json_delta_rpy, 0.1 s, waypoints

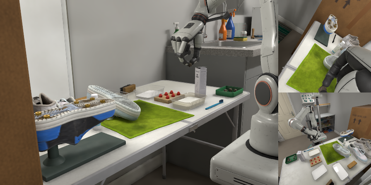R 466 -138 895, 1 3 -100, 14 99 3, 2, tips 24 49 155, 26 81 157, 9 63 90, -14 60 80, -31 59 73. Base. Camera -164 844 1072, 66 -71 -24, -73 -68 -3

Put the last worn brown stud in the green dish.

{"arm": {"position": {"x": -9.6, "y": -143.4, "z": -2.2}, "rotation": {"roll": -1.1, "pitch": 0.3, "yaw": -9.9}, "grip": 0.00, "thumb": {"thumb_x": 0.6, "thumb_y": 6.6, "thumb_z": -2.6}, "index": {"index_x": 1.2, "index_y": -7.6, "index_z": -3.9}, "middle": {"middle_x": 0.0, "middle_y": -0.1, "middle_z": 0.6}, "ring": {"ring_x": -0.1, "ring_y": -0.3, "ring_z": 0.1}, "little": {"little_x": 0.6, "little_y": -0.3, "little_z": 0.6}}, "base": {"forward": 0.0, "left": 1.0, "turn_left": 0.0}}
